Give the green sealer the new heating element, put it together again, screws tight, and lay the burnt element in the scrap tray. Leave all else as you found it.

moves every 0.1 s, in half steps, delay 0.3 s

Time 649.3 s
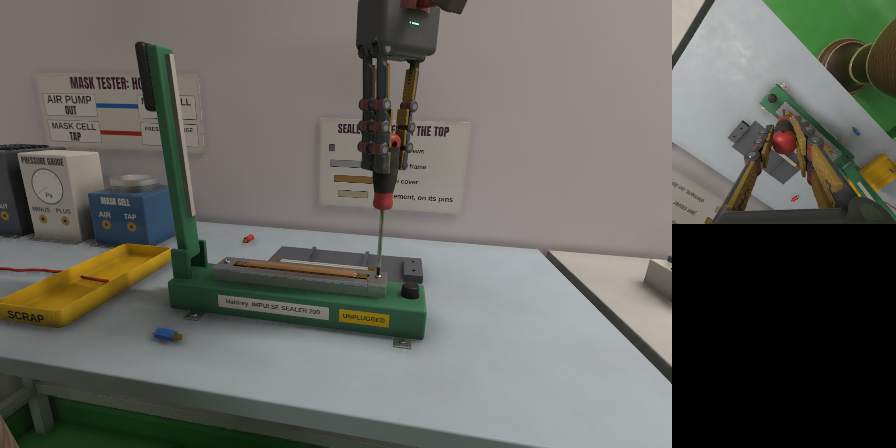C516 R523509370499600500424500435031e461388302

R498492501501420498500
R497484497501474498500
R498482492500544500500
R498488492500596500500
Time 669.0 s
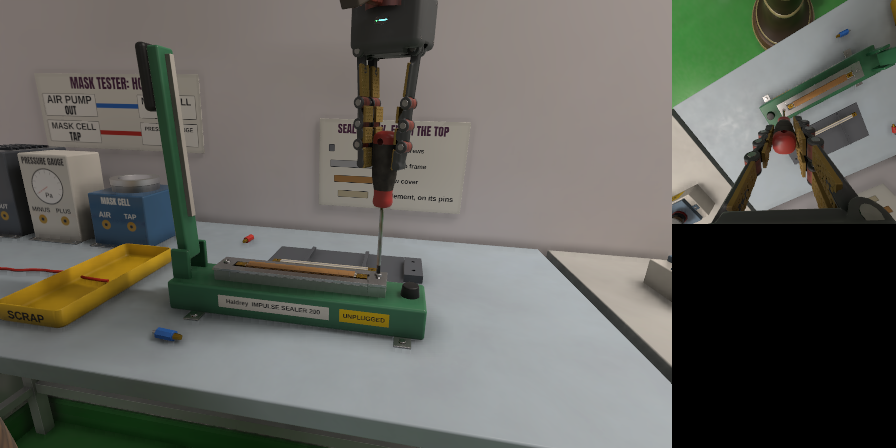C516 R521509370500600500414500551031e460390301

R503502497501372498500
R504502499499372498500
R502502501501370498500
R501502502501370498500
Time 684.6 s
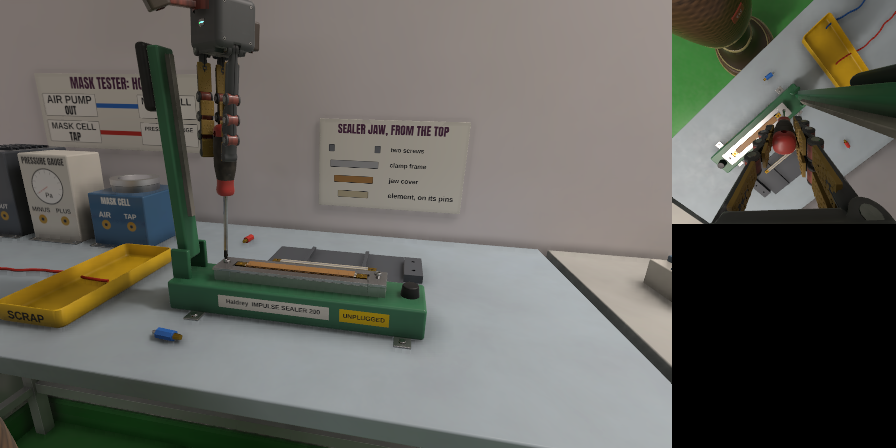C516 R465508381494600501444496583031e438384296

R503498503492626502500
R502498501492628502500
R504496499492628502500
R506496498492618502500
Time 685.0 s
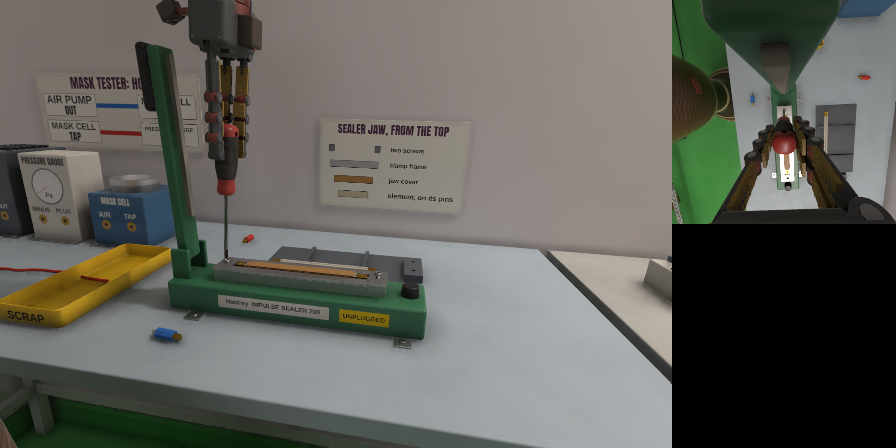C516 R466508382493600501530502595031e439385298

R504498499494576502500
R499498498498532501500
hold
hold
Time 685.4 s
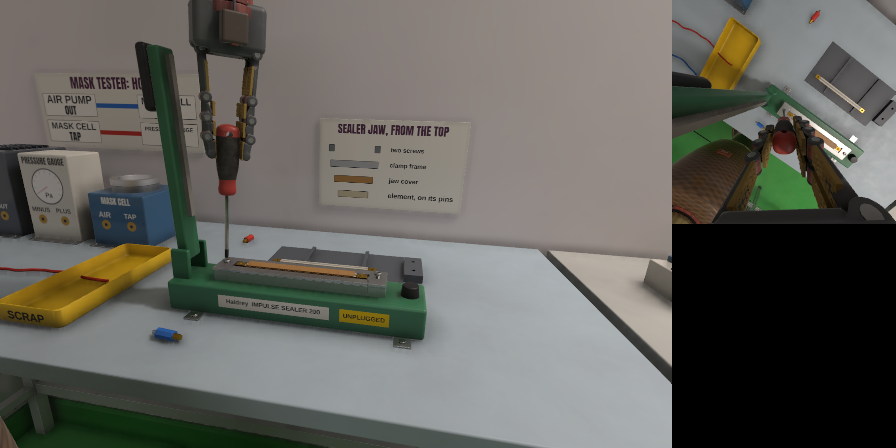C516 R467508382493600501592506538031e439385298

R499496498
hold
hold
hold
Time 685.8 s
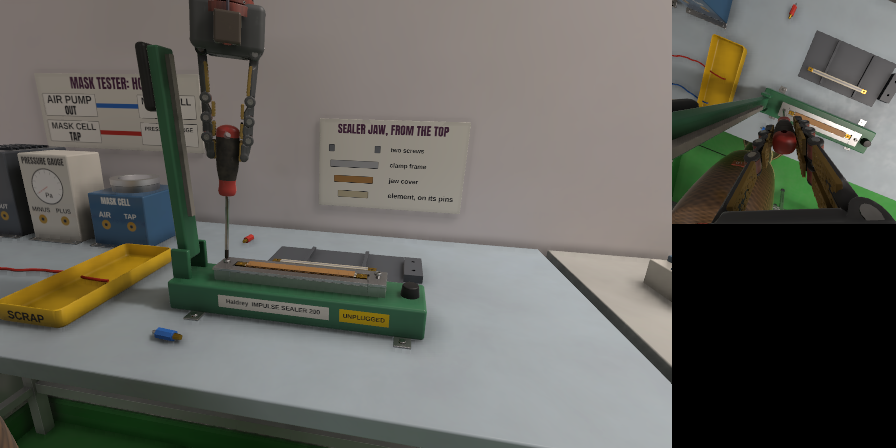C516 R467509382493600501597506524031e439385298

R499504496
R498510494500492500500
R496510493502452499500
R494504493506406498500
R494504493508378498500
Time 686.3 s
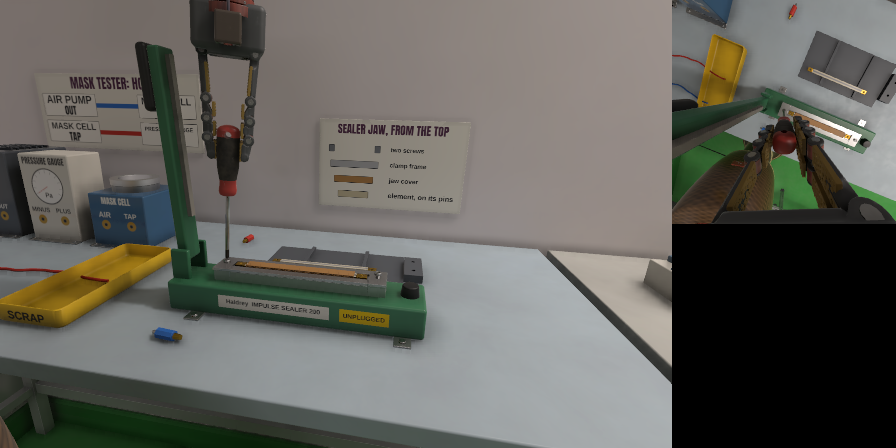C516 R467509383493600501597506524031e439385298

R493504492508372498500
R495504491508372498500
R495504491508372498500
R497504490508372498500e500498506
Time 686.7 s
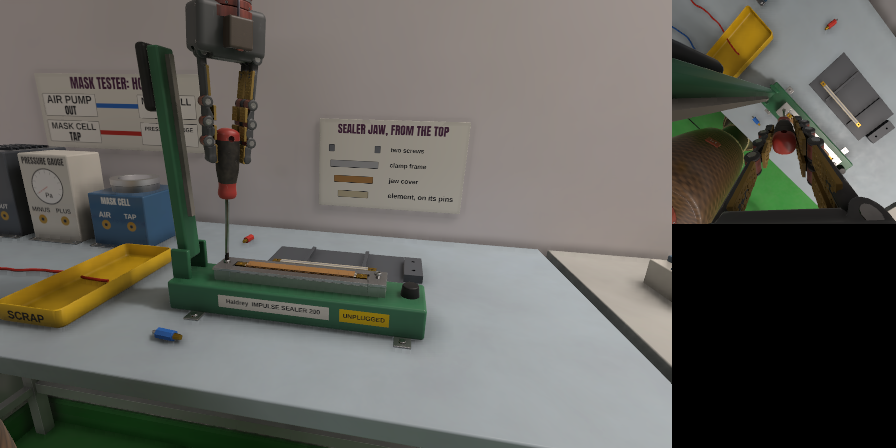C516 R466510382493600501570504571031e439385298

R499504490508372498500
R499504490508372498500
R501504489508372498500
R502504491507370496500
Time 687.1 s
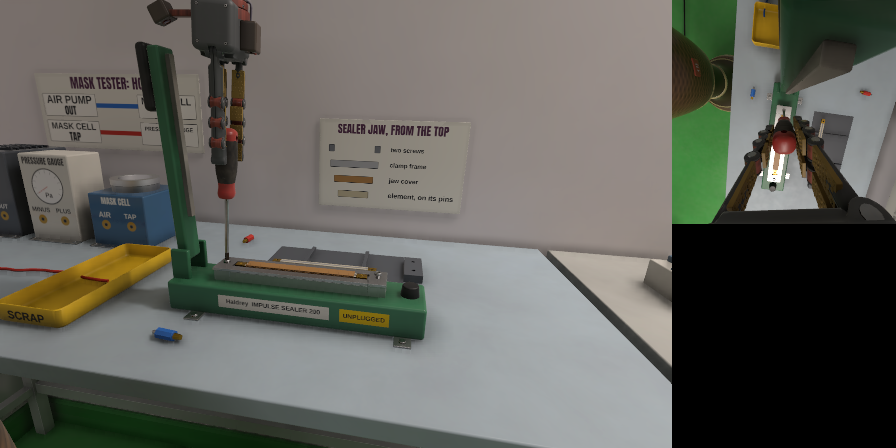C516 R465510381494600502489498599031e438384297

R503504491507370496500
R504504493505372496500
R507504494505372496500
R505504496505372496500
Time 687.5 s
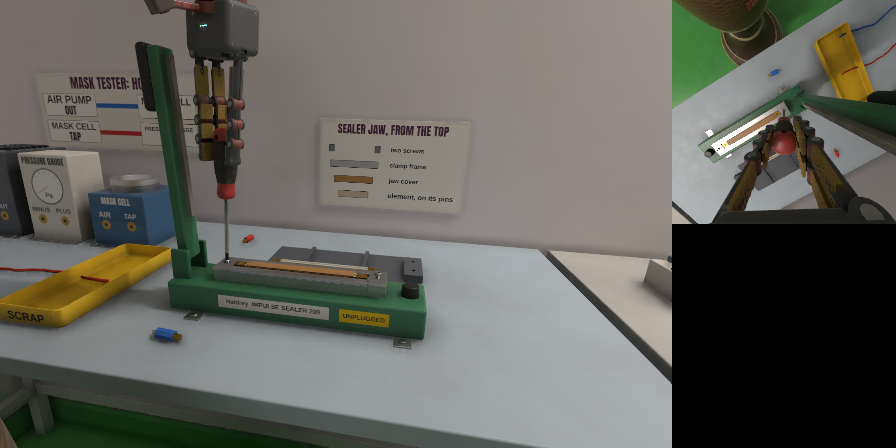C516 R466510380494600503415494553031e438384296

R505504496507372496500
R504504499507372496500
R504504499507372496500
R502504501507372496500
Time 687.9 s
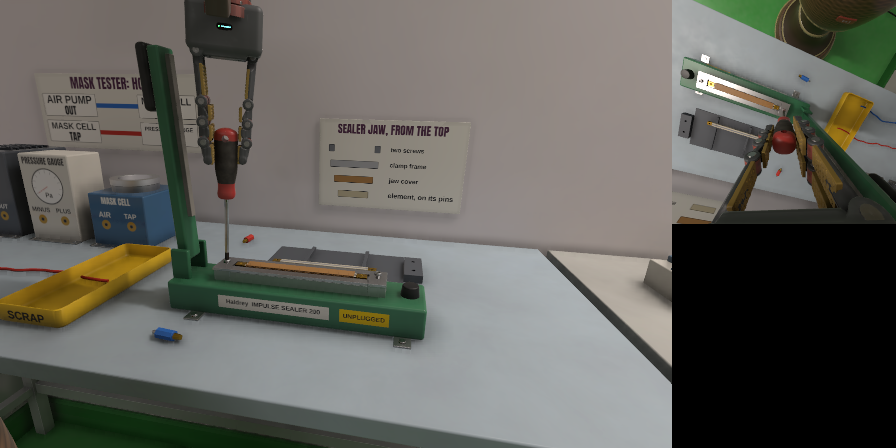C516 R467510380493600503406495467031e439384296

R502504501507372496500
R501504502509372495500
R500502500507380496500
R498494499505420496500
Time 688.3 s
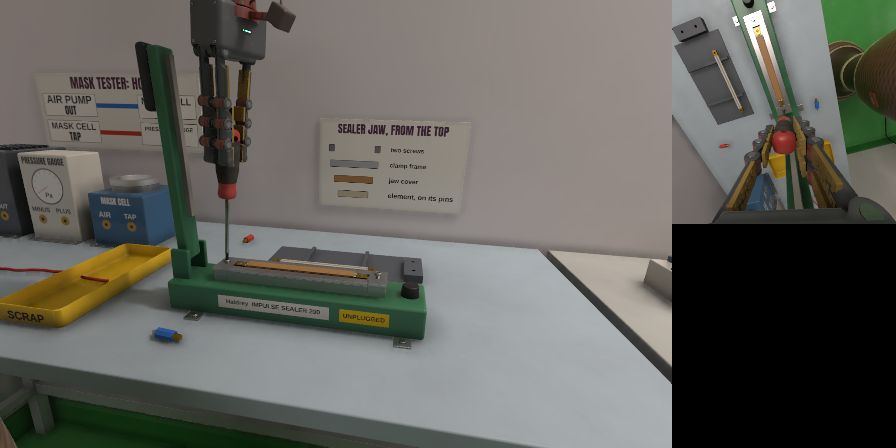C516 R468510380493600503467500406031e439385296

R499486496501474498500
R500486494496542501500
R500488492492594502500
R498496492490620503500
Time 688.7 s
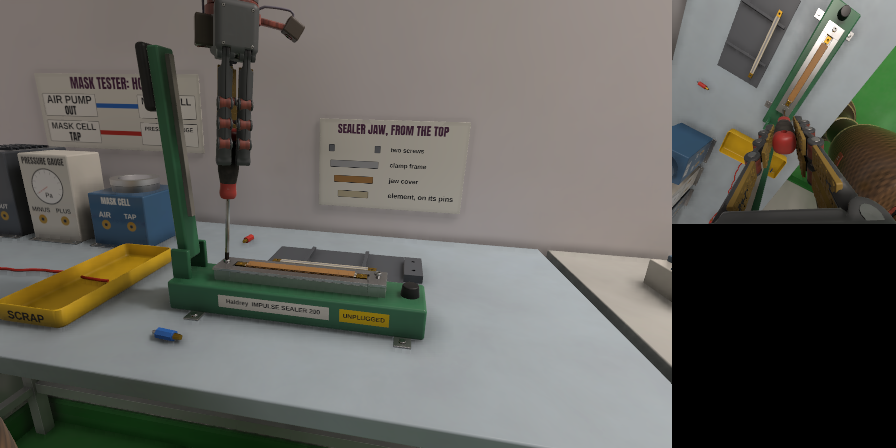C516 R468510381493600502542505409031e440385297

R498496492490626503500
R496498493492626502500
R494496493492626502500
R494496493490626503500
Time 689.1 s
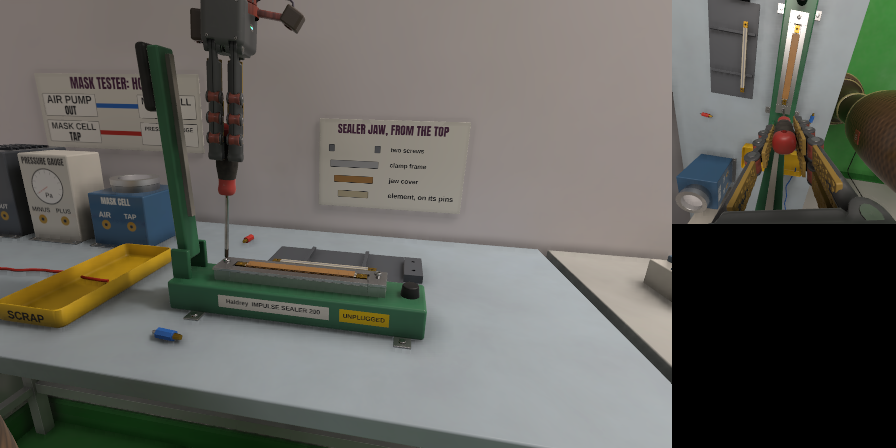C516 R468508380493600502492501400031e439384296

R493496496491628505500
R493498498490628503500
R494496500492626502500
R494496500492626502500
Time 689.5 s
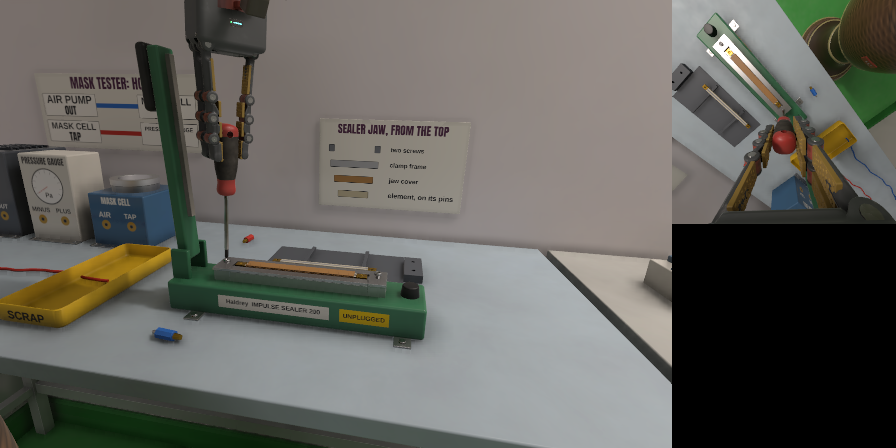C516 R467508379494600502417496444031e438384295

R494496500493626504500
R494496502491628505500
R497496503490628503500
R497496505490626503500
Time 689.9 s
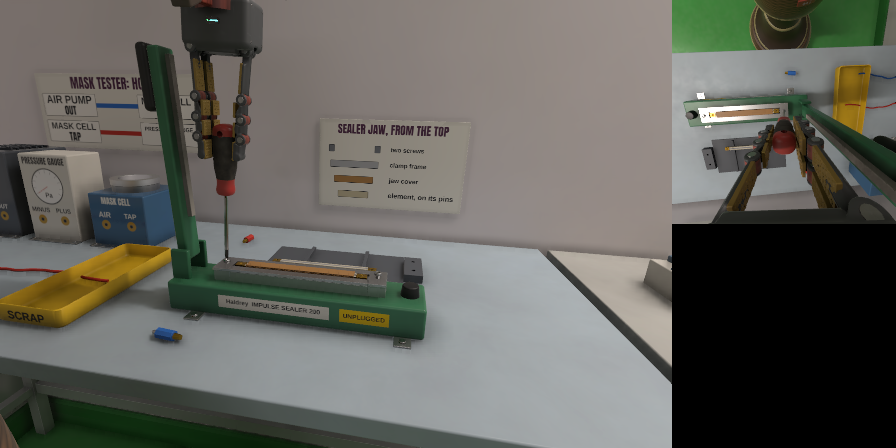C516 R466508380494600502405494530031e438384295

R499498504492626502500
R501496504492626502500
R502496501492628502500
R503496503492628502500
